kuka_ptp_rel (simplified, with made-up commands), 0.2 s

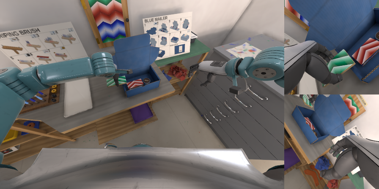R joints 63 80 -61 130 69 -48 12, 441 -267 189, 18 -1 -98, 75 64 14, 56, tips 15 11 124, 22 82 126, 4 82 125. L joints 76 37 -82 116 37 -96 92, 490 147 128, 0 0 -100, -96 -28 0, 50, tips 15 -15 124, 22 -80 126, 4 -80 125. Torso joints 339. Base. Head 0 57. Camera 128 0 541, 54 0 -84, 0 -100 0

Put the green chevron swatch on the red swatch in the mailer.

R: PTP_REL {A1 0.11, A2 -0.06, A3 0.07, A4 -0.01, A5 0.09, A6 -0.15, A7 0.00}
L: PTP_REL {A1 0.78, A2 -10.82, A3 0.06, A4 -11.49, A5 -0.42, A6 -2.22, A7 2.03}
L: GRIP(35.1)
